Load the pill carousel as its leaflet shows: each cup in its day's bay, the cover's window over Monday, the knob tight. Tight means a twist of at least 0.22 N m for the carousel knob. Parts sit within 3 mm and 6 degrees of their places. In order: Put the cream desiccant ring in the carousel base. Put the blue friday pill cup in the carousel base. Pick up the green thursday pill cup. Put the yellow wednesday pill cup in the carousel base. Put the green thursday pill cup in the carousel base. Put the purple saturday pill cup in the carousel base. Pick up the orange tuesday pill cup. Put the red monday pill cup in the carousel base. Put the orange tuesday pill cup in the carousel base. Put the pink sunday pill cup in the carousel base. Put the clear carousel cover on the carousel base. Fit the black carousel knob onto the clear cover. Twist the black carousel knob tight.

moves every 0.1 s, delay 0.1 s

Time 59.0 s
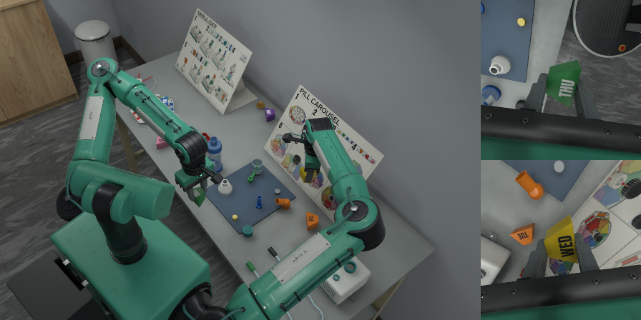C549 R562775470500600500514500599037e572703379 L470764442501600500423500436037e402700504

hold
hold
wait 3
B501503501
B503512503
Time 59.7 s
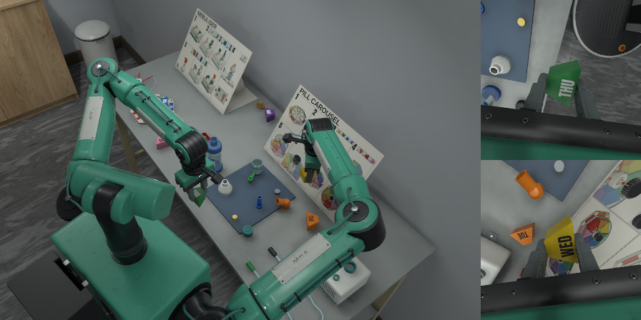C549 R562775471500600500514500599037e571703379 L470764443500600500423500436037e401700504

B507525507
R498500502 B510538511
B513548514
B515556516
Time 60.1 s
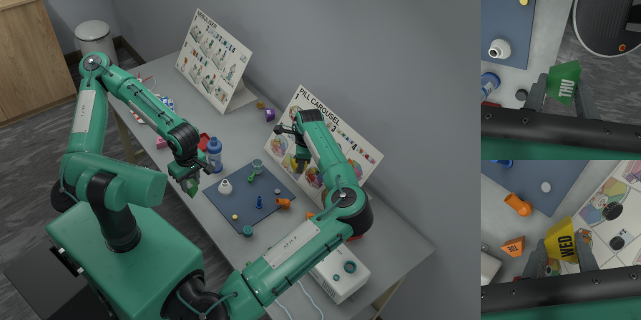C549 R550775487500600500511500599037e562704396 L460764456500600500425500433037e388700516

B517561517
B516562517
B516559517
B514554516
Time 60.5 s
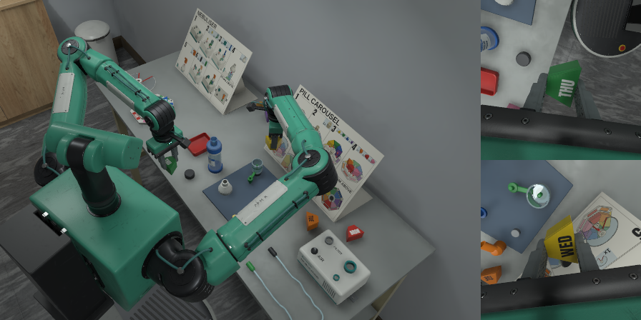C549 R526775518500600500506500600037e546704424 L437764482501600500429500429037e366700535

B512546513
R501499497 L501499497 B509535510
B506522507
B503510503
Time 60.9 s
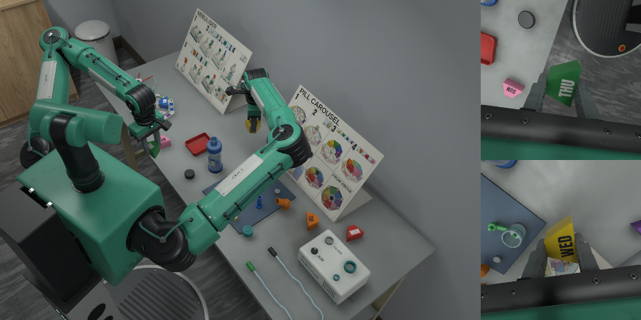C549 R514775531500600500503500600037e535703440 L426764493501600500431500428037e352699546

B504509503
B507518505
B512531509
B517543512
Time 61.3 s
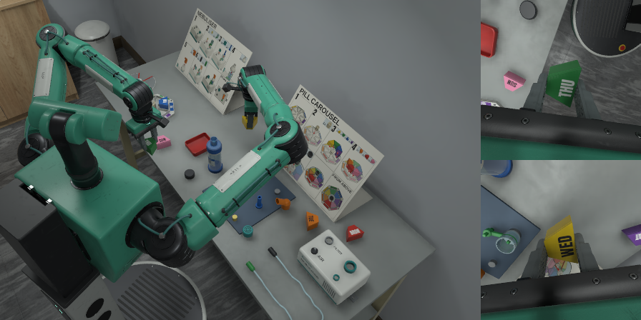C549 R510775538499600501502499600037e530704449 L422764499500600501432500427037e345700552

B520552514
B522557516
B523559517
B523558517
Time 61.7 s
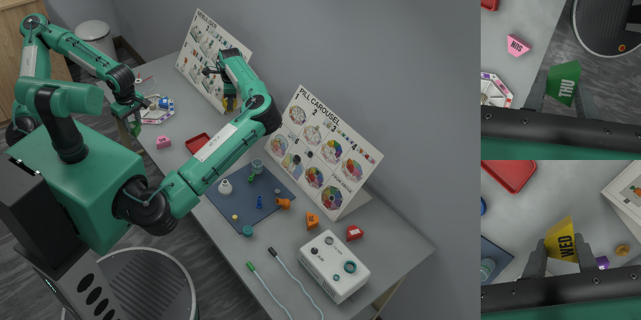C549 R488775565500600500497500600037e513704476 L403764522501600500436500423037e324700570

B521554515
B518548514
B515539511
B511528508
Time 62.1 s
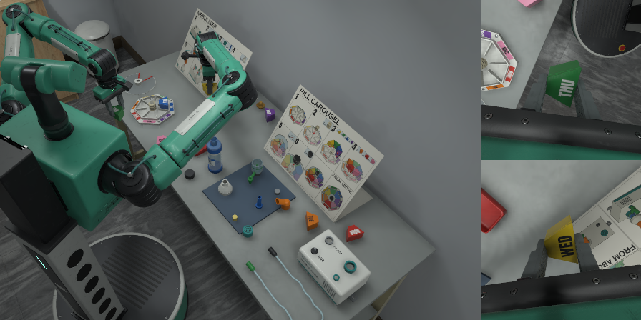C549 R469775587500600500493500600037e498703498 L385764540501600500439500421037e305700585

B506514505
hold
hold
hold
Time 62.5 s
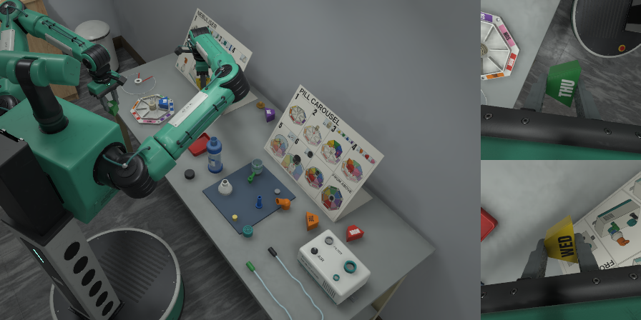C549 R466775590500600500492500600037e496703502 L383764542500600500439500420037e302699588

hold
R496500501
R487502502500498500500 L500499499
R474504504500496500500
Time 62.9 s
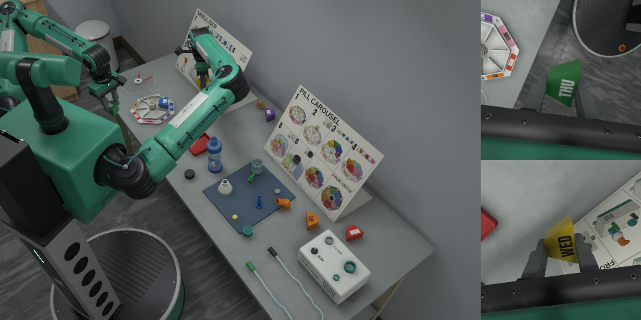C549 R464776591500600500491500600037e495704504 L382764543501600500439500420037e302700588

R458507508500494500500
R448509511500493500500
R443511512500492500500
R443511512501492500500
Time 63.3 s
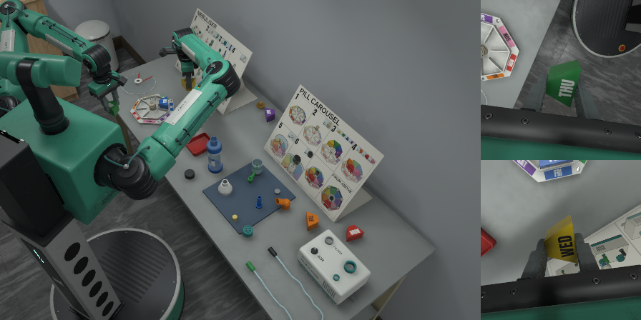C549 R444780595500600500481500598037e484706513 L383764543500600500439500420037e302700588

R443511512501492500500
R444510512500492500500
R444510512500492500500
R445510511501492500500
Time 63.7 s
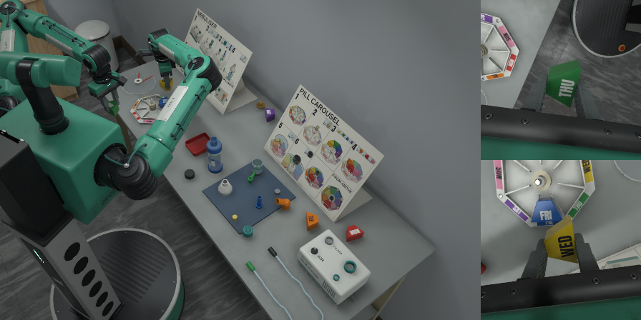C549 R417785601500600499469501595037e469710523 L383764543501600500439500420037e302699588

R453508509501494500500
R465506507500495500500
R482503503
hold
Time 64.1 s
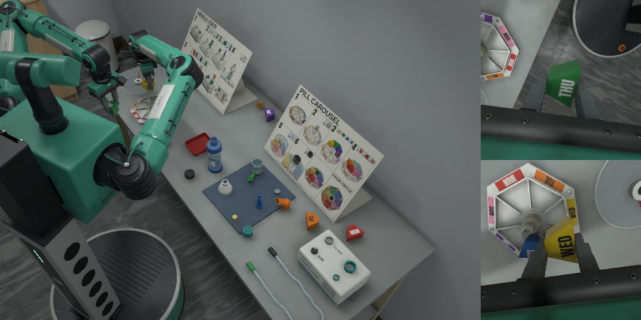C549 R404788603501600499463501593037e456714528 L382764543501600500439500420037e302699588

hold
R501499498
R500500498
R499505496
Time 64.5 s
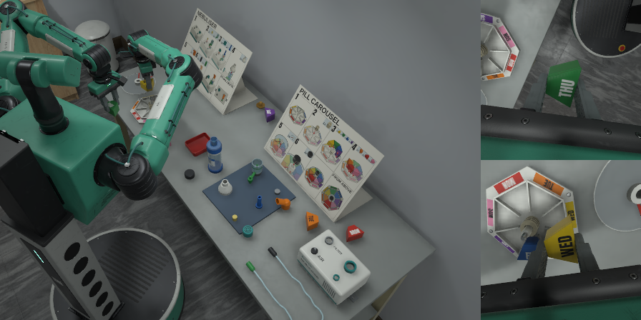C549 R404788603500600500463500593037e456714528 L383764543501600500439500420037e302699588

R499511494501499501500
R500514492501498501500
R500515492
R499519494
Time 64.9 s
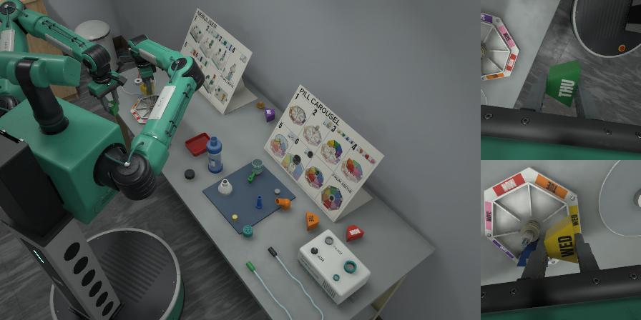C549 R404793601500600500461499592037e459716528 L383764543501600500439500420037e302699588

R500522497
R500519499
R500513499
R500509499
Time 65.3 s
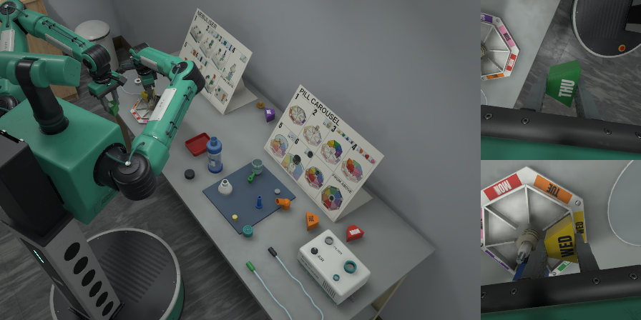C549 R404802601500600500461500592037e458720529 L383764543501600500439500420037e302700588

R501507499
R501505498
R500502498
R500500499
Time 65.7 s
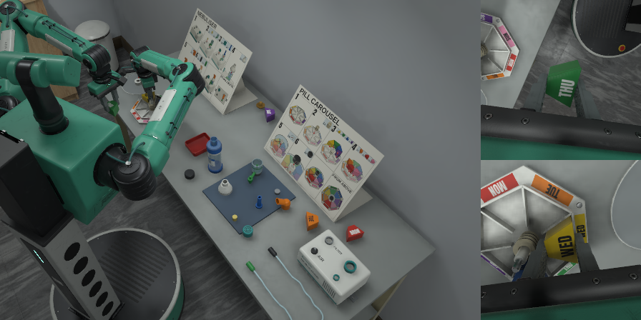C549 R404804601500600500461499592037e458722529 L383764543501600500439500420037e302699588

hold
hold
R501500499500500500510
R501500499500500500505
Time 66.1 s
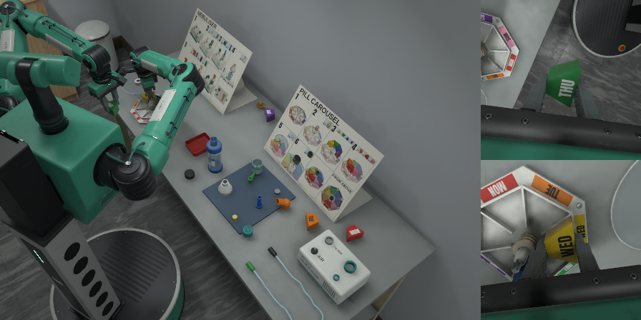C549 R404804601500600500461500592040e458722529 L383764543501600500439500420037e302699588

hold
hold
R500498498
hold
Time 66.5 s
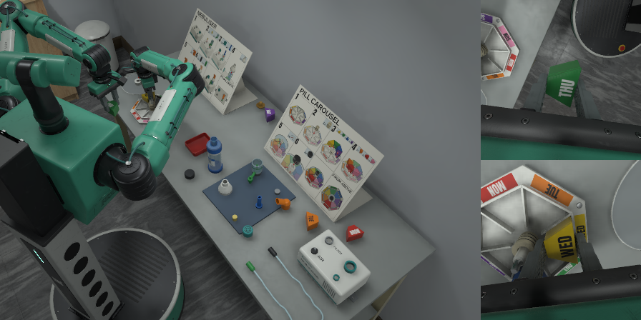C549 R404804601500600500461500592042e458722529 L383764543501600500439500420037e302700588

hold
hold
R500487499 L504501505500491500500
R501473498 L508503512500480500500
R504459495e506476494 L512506519500470500500
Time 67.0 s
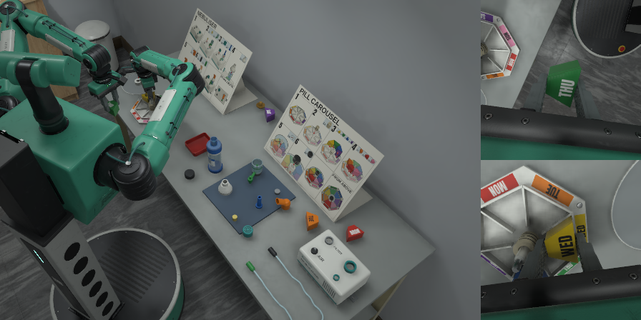C549 R404801601500600500461500592042e459719528 L384764544501600500447500415037e302700588

R509454488e513471490 L514507523500464501500
R522459476e528469482 L515507525500460501500
R534469463 L516507526500460500500
R541476456 L517508526501460500500e507499501
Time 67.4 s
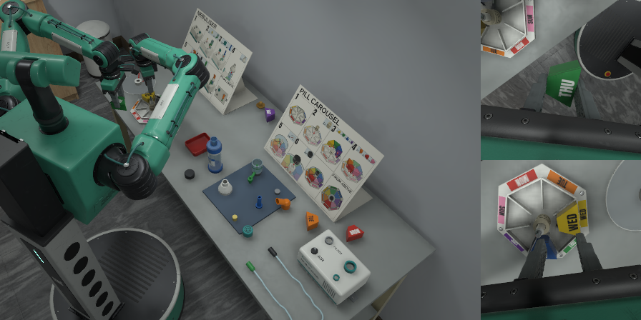C549 R413783592500600501461499592042e470706521 L390768556500600500504500400037e304700588

R542479454 L516508525500460500500e509498500
R543481454 L515507525500460500500
R542481454 L515507526500460500500
R542481454 L515507526500460500500
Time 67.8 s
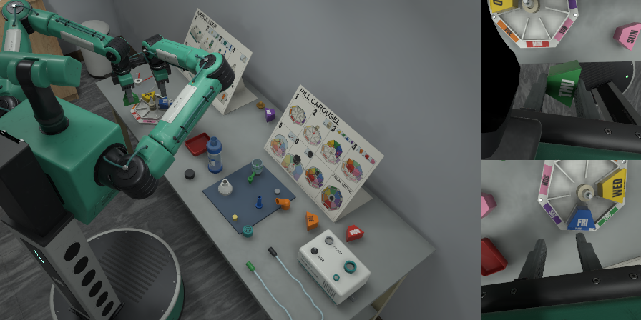C549 R428776576500600501461499592042e490697505 L396771566500600500553500415037e308700589

R542481454 L516508526500460500500e513499501
R543481454 L516508525500460500500
R542482455 L516507525501459500500
R535485462 L515507526500459500500
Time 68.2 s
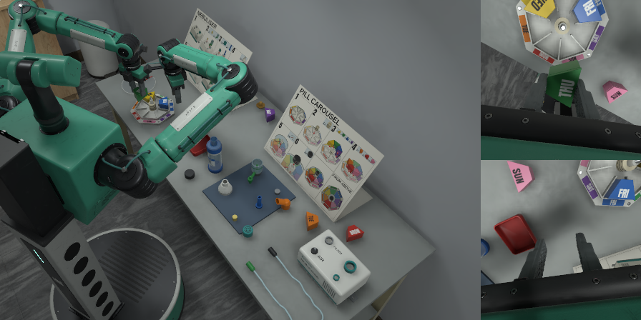C549 R446768557499600501461499592042e506693484 L402775578500600500591500459037e313700589

R526488471 L515508526500460500500e516501501
R514494484 L514509526500460500500e517499500
R505497494 L514510525500460500500e518502501
L513514524500460500500e517506502
